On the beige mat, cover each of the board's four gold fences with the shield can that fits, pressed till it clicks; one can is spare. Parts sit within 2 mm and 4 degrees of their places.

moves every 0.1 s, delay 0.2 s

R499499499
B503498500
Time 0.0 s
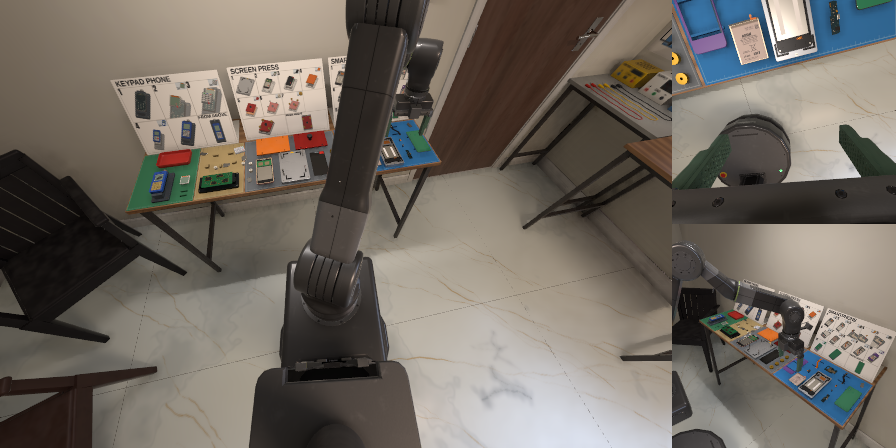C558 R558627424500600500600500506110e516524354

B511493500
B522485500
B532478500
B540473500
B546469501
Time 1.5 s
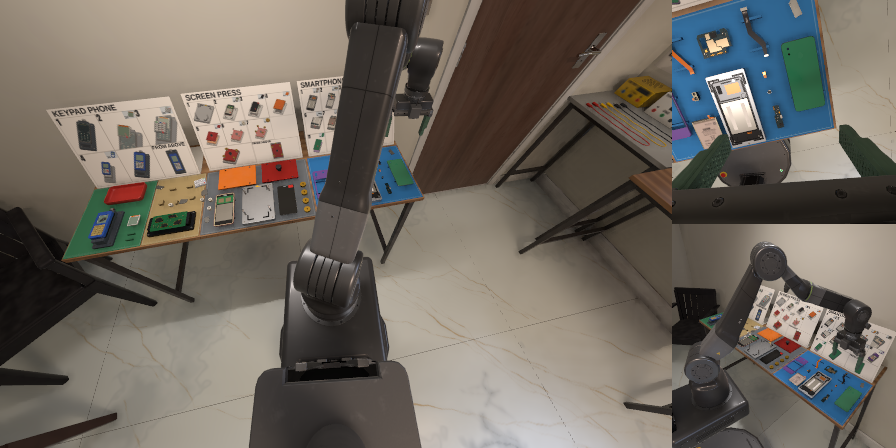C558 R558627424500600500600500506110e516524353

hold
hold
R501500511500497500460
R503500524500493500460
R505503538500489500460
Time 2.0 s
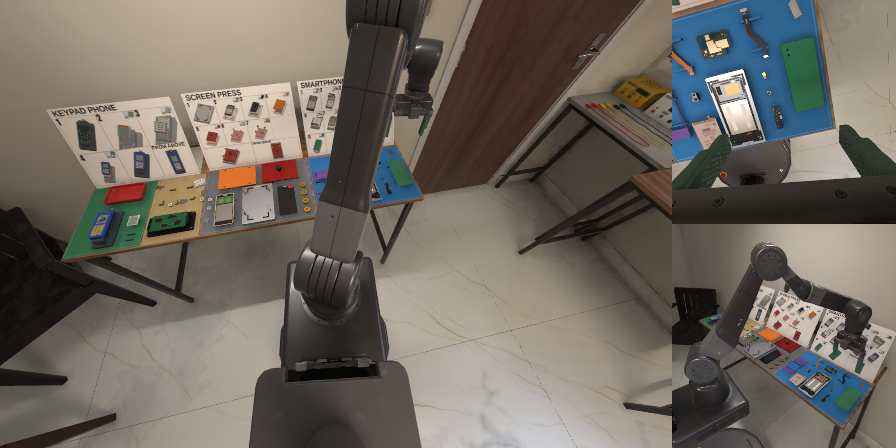C558 R558627426500600500600500507110e517525356

R507507547501486500460
R508514550501485500460
R508522549500485500460
R507532544500487499462
R505540536501490499500
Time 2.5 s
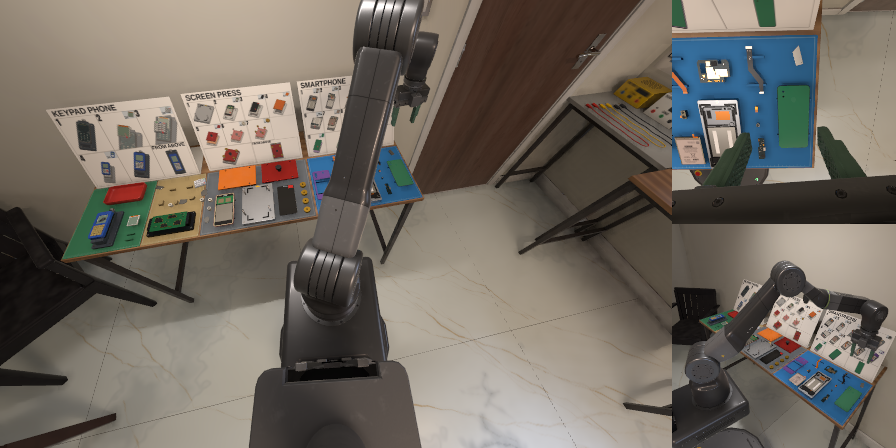C558 R563634452499600499595501532045e521544375

R503546525501493500500
R502547515501495500500
R501538507
R500526502
R499513500
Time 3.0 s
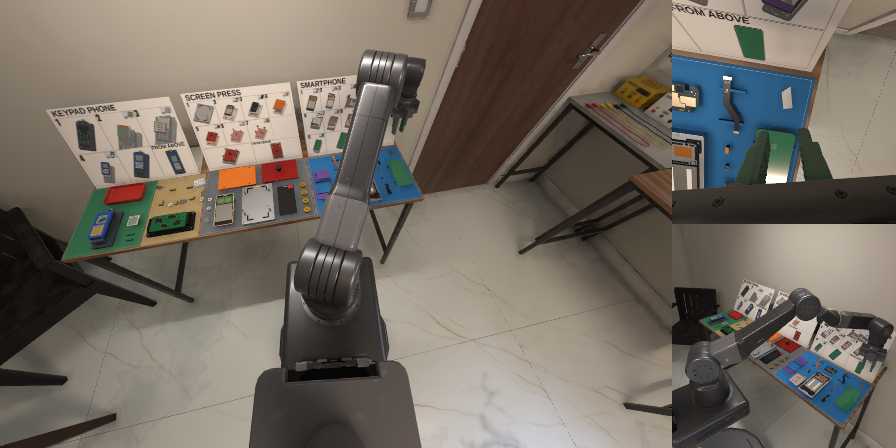C558 R565657464500600499590501544028e524566387

R499503499
hold
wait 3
R499498498
R498498498
hold
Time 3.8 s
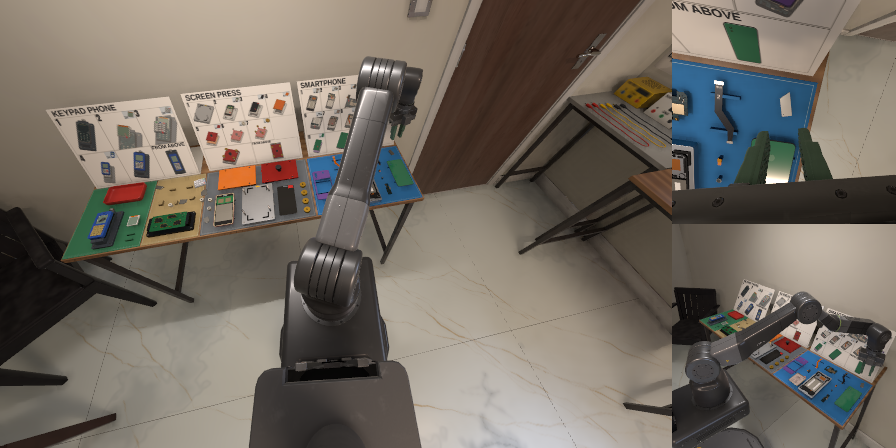C558 R565661464500600500590500544028e524567388

hold
hold
R500506500500499500500
R500515502
R500524503
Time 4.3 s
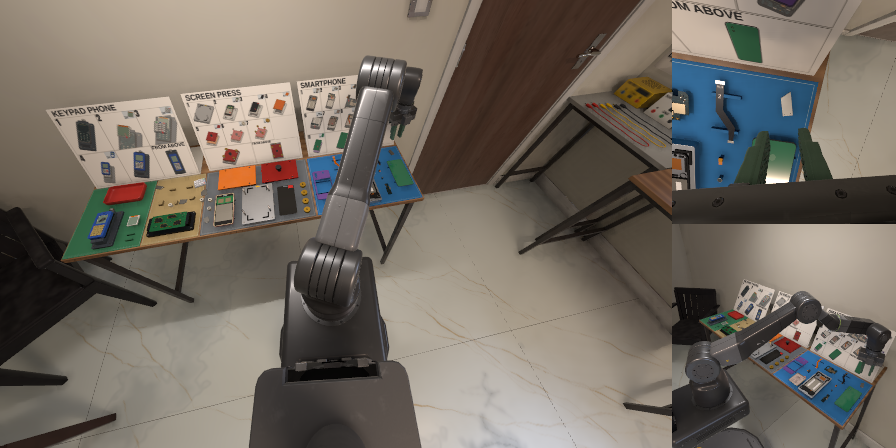C558 R565662465500600500589500545028e524568389

R500529504
R499532503
R499530501
R499523499
R500516499
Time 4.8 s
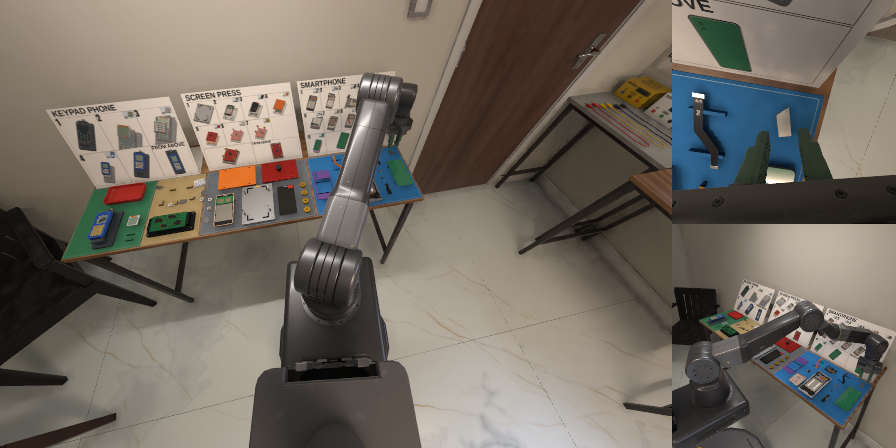C558 R565678466500600499589500545028e525579393

R499509499
R499505499
hold
hold
hold
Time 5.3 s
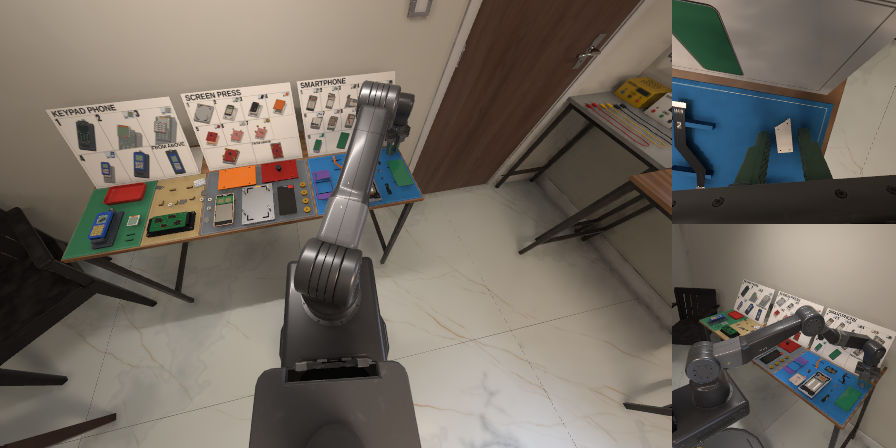C558 R565684466500600500589500545028e526583394

R499499499501499500481
hold
R500498499500500500500
hold
R499499499
hold
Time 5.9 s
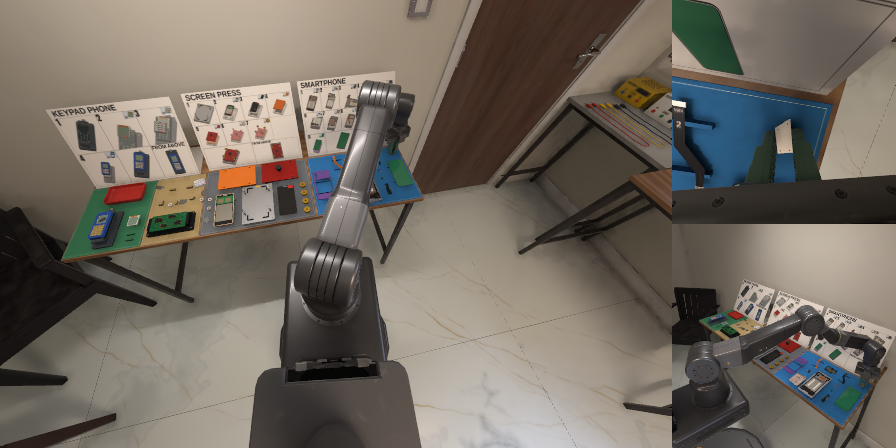C558 R565683466500600500589500545016e526582393

R499493499500500500493
R499483499
R494472497500501500500
R485463492500504500500
R471463487500507500500
R457473481500510500500
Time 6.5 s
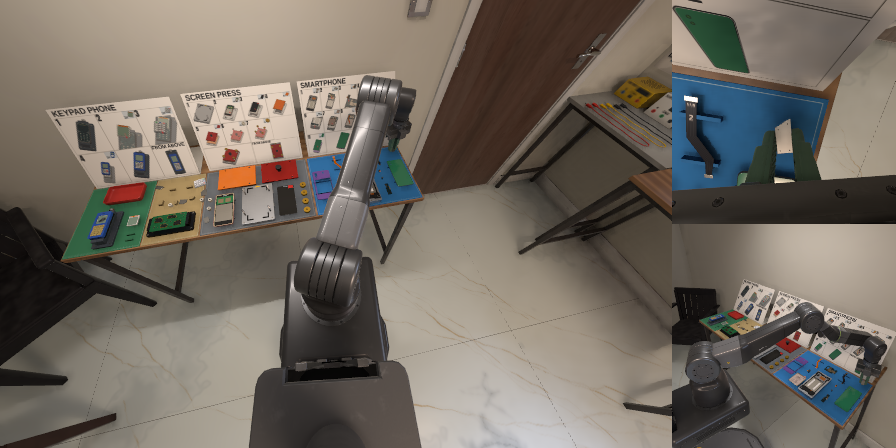C558 R563675466500600500590500544015e523573391

R449485477499512500500
R446493475499512500500
R446498475500512500500
R446499476500513500500
R445499476500513500500
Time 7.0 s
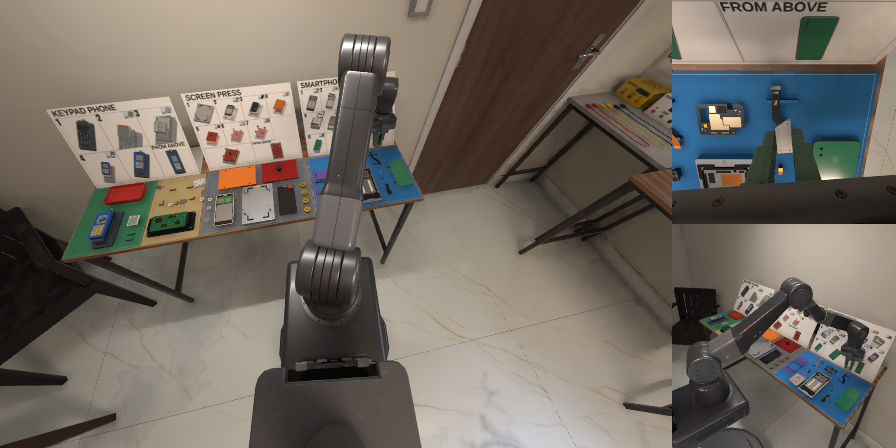C558 R538665455500600500597500525015e508551383

R445499475500513501500
R446499475499513501500
R446500475499512500500
R445500476500512500500
R446499476500513501500
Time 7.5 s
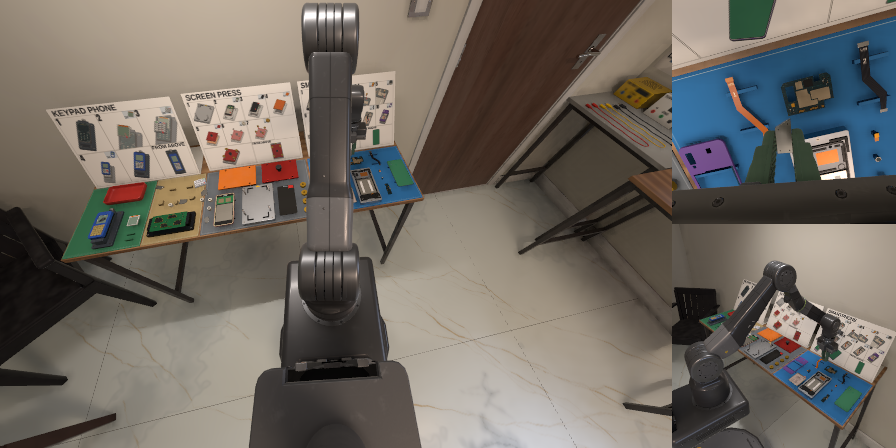C558 R508665442500600500600500500015e491541376

R446499475500513501500
R446499475500513500500
R446499475500513500500
R447499476500512501500
R447500476500512501500
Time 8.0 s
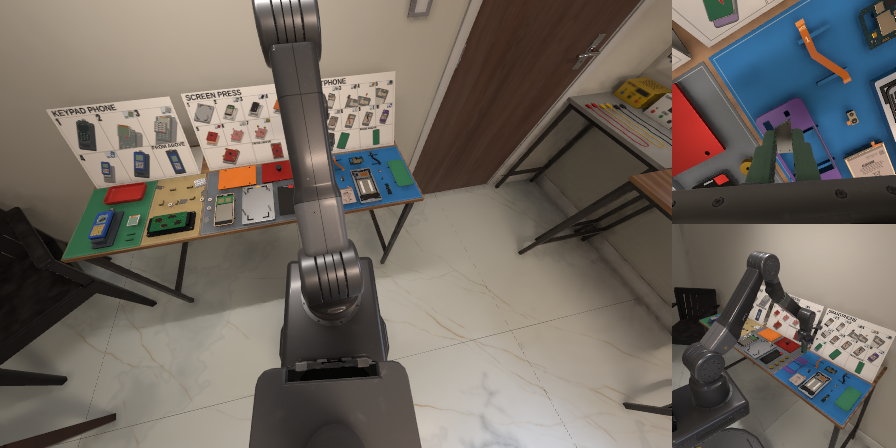C558 R478665428501600500597499475015e474535367

R447500476500513501500
R446499475500513501500
R446499475499513501500
R447499476499513500500
R447499476500513500500
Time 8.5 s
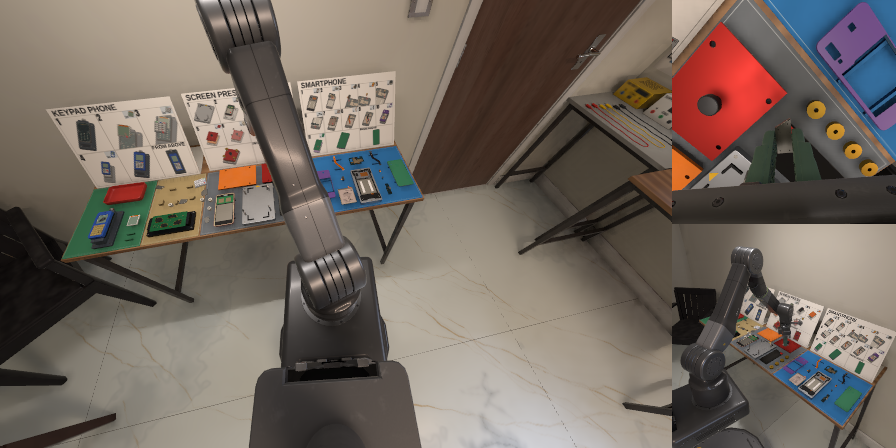C558 R448665415500600500588500452015e458533358

R447499475500513501500
R447499475500512501500
R447500476500512501500
R447500476500513501500
R447499476500513501500
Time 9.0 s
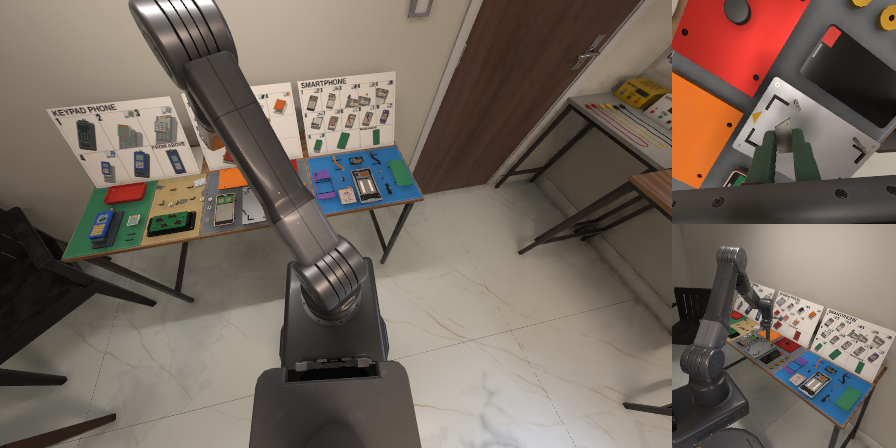C558 R417665402501600500573500432015e443535349

R447498476500513500500
R447499475500513500500
R447500475500512501500
R448499476500512501500
R448499476500513501500
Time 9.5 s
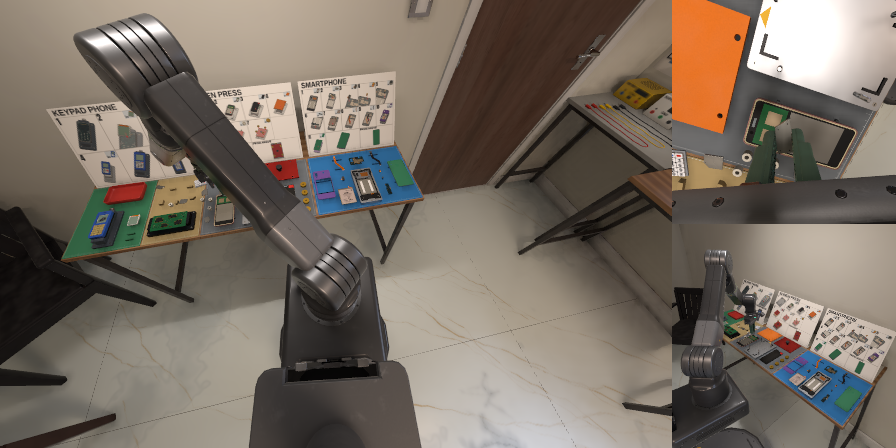C558 R387665389501600500554500416015e428541339

R447499476500513501500
R446500476500513501500
R449503476500512500500
R452507477500511500500
R463511483500509501500
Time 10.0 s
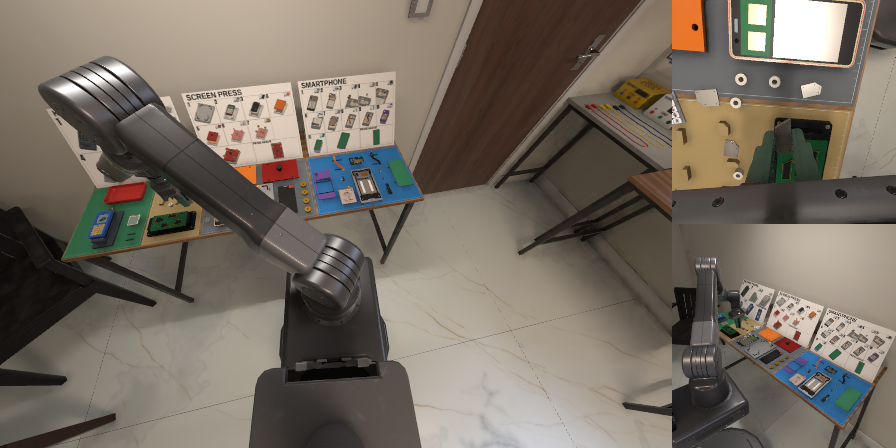C558 R357665376501600500532500405015e414551330

R478515490500506501500
R491513495
R498506498
hold
R501499500
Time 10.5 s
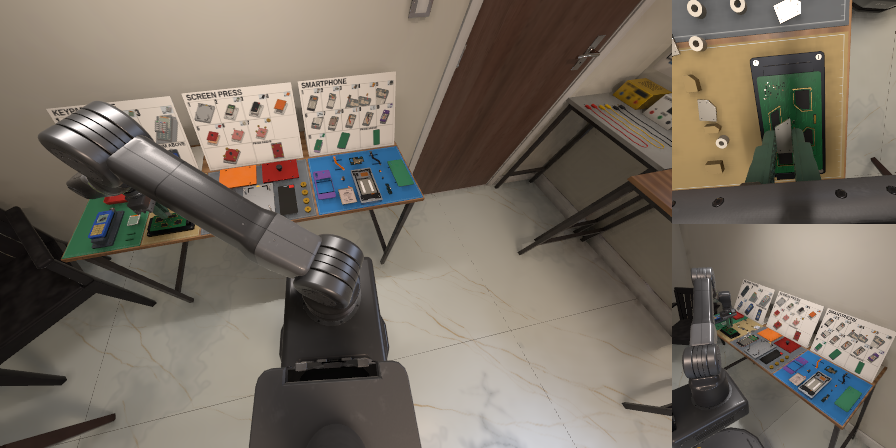C558 R343672369501600500520500402015e407561328

hold
R502501502
R505503505
R505506507
R504509505
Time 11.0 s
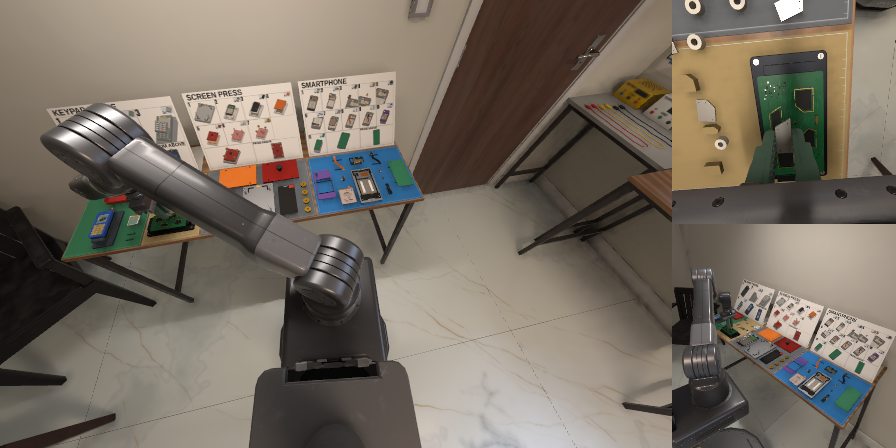C558 R344673371500600500520500402015e407561329

R503509502
R502506500
R501504500
R501503500
R500502499
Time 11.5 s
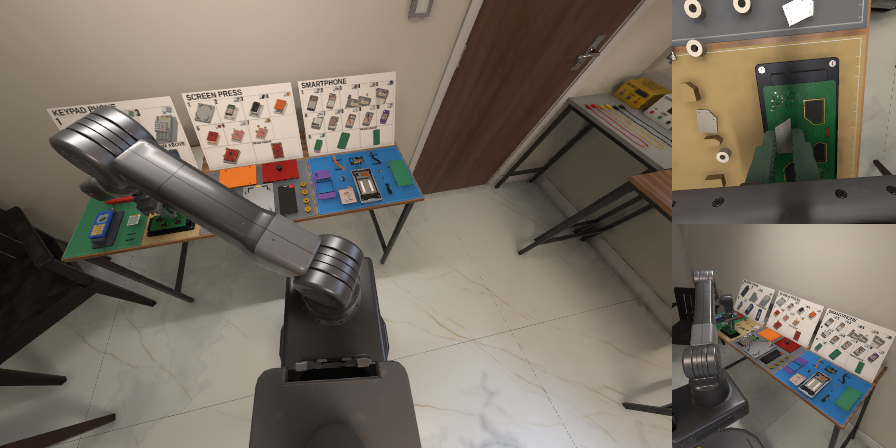C558 R345677372500600500520500402015e406563330

R500502499
R500501499500499501500
R500500500
R500499500
hold
hold
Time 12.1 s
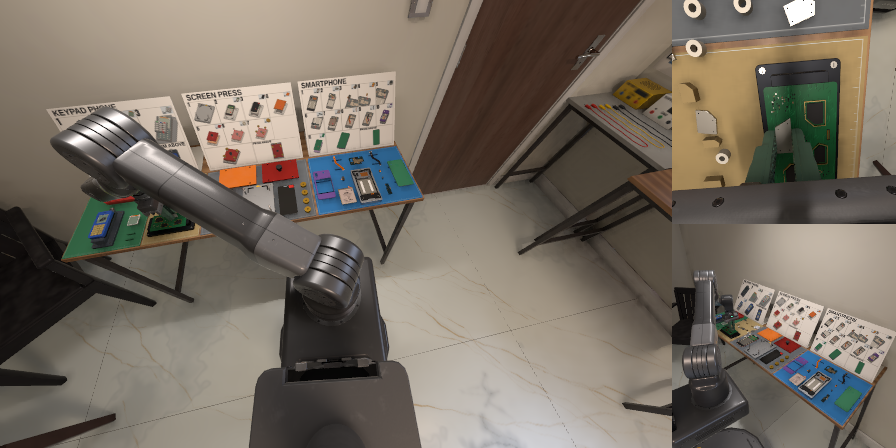C558 R345677372500600500521500402015e406563330

hold
R500500499500500500514
R500500499500500500505
hold
hold
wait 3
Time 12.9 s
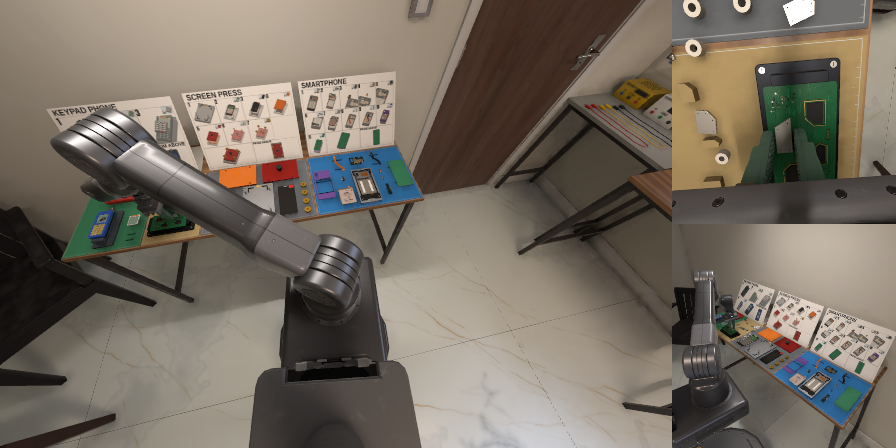C558 R345677372501600500521500402020e406564330

hold
R500489501
R500479506500501501514
R500478521500505501500
R499484537500508500500
R497496544500509500500
R497508542500509500500
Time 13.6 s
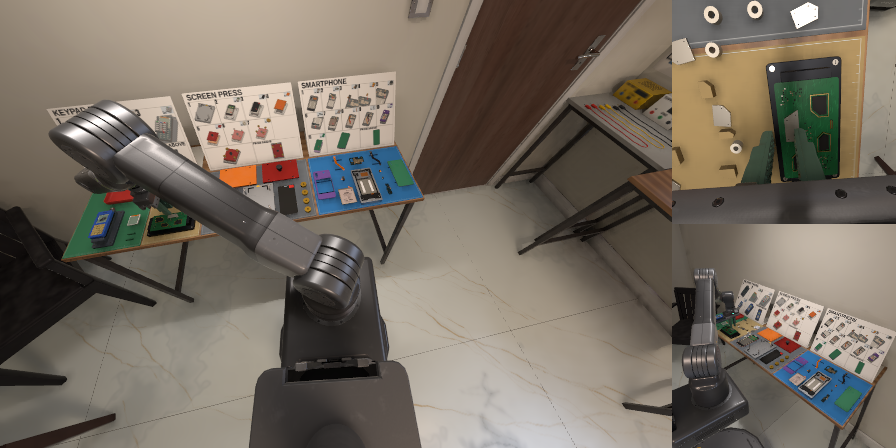C558 R344670379500600500516500401020e408563335

R499516528500506500500
R501517512
R501510502
hold
hold
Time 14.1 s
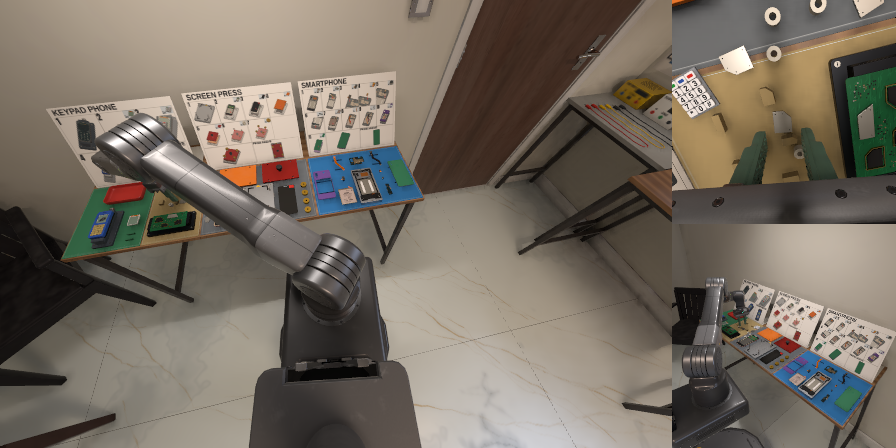C558 R343676394500600500505500400034e407574342

hold
hold
hold
R502499499
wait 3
R501506500500501500500
R501513500
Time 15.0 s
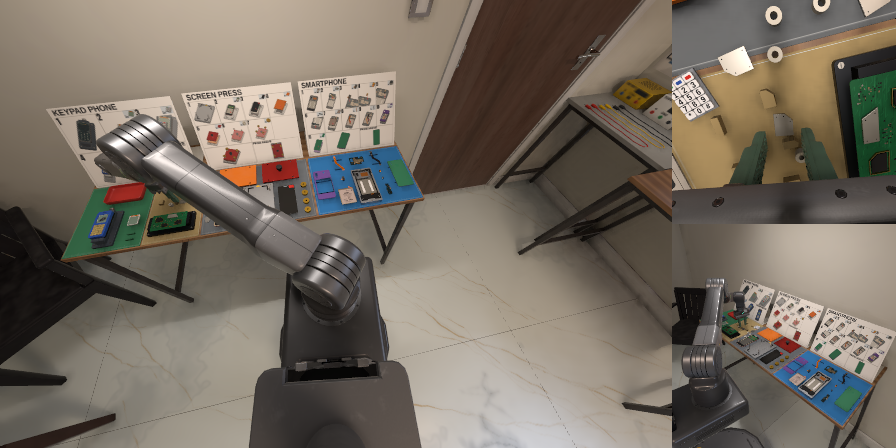C558 R343676394500600500505500400034e407574342

R501514499
R501511499
R501508499
R501504499
R501501499
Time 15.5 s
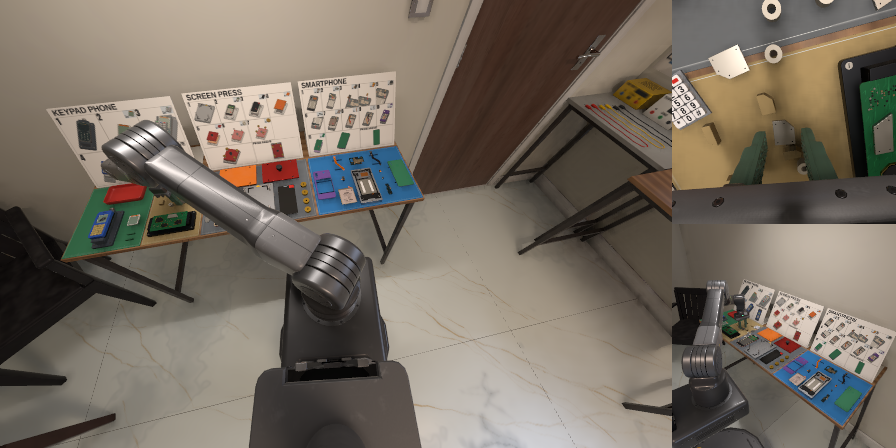C558 R343683394500600500505500400034e406578343

hold
hold
hold
R501498500500500500481
hold
R501499499
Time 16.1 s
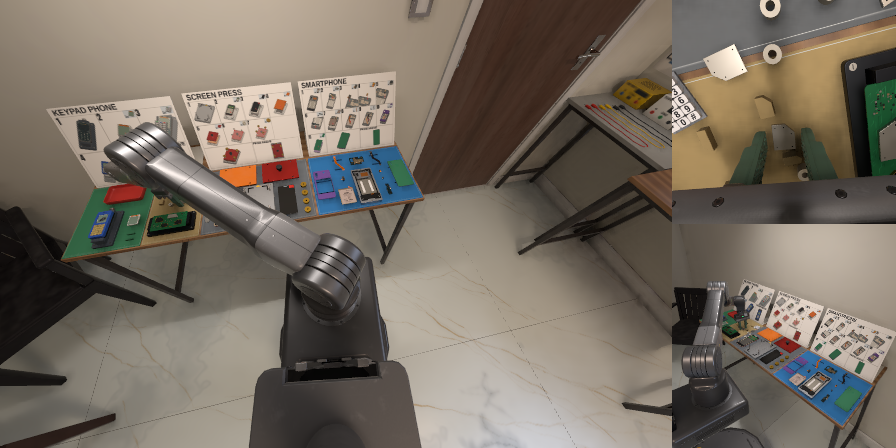C558 R343683394500600500505500400034e406579343

hold
hold
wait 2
R501499499500500500491
R501493499
R501483499
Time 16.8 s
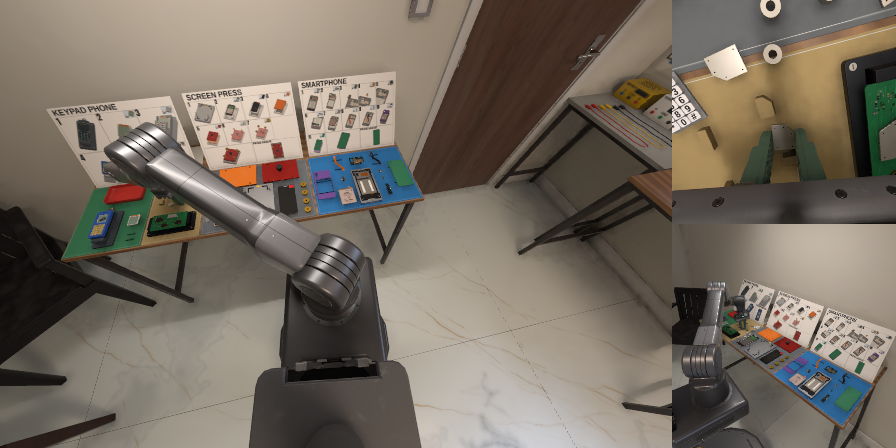C558 R343684394500600500505500400021e406579343

R502475497501492500500
R503474493500478500500
R504477490500468500500
R504484488500464500500
R505490487500463500500
